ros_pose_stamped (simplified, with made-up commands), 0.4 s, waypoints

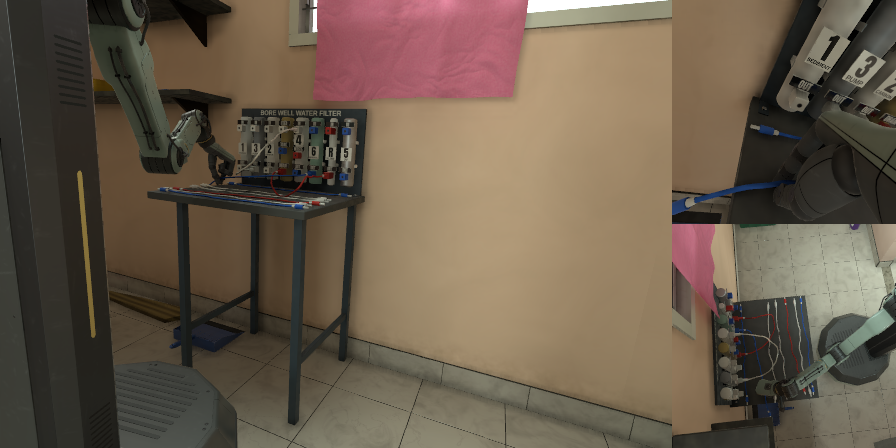R 758 174 746, 8 12 -99, 85 -53 0, 0, tips 16 49 148, 23 63 150, 8 53 80, -13 50 71. Base. Camera -565 -648 887, 95 23 -20, 24 -97 5
pose: {position: {x: 0.7581, y: 0.1740, z: 0.7462}, orientation: {x: -0.872, y: -0.485, z: -0.064, w: 0.035}}
gripper: {position: 0.0000}
thumb: {thumb_x: 0.0157, thumb_y: 0.0495, thumb_z: 0.1476}
index: {index_x: 0.0229, index_y: 0.0628, index_z: 0.1499}
middle: {middle_x: 0.0083, middle_y: 0.0528, middle_z: 0.0796}
ring: {ring_x: -0.0132, ring_y: 0.0498, ring_z: 0.0712}
base: {forward: 0.0000, left: 0.0000, turn_left: 0.000}

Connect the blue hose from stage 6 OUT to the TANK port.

pose: {position: {x: 0.7579, y: 0.1772, z: 0.7582}, orientation: {x: -0.871, y: -0.486, z: -0.063, w: 0.035}}
gripper: {position: 0.0123}
thumb: {thumb_x: 0.0199, thumb_y: 0.0340, thumb_z: 0.1487}
index: {index_x: 0.0210, index_y: 0.0775, index_z: 0.1501}
middle: {middle_x: 0.0083, middle_y: 0.0529, middle_z: 0.0900}
ring: {ring_x: -0.0132, ring_y: 0.0483, ring_z: 0.0796}
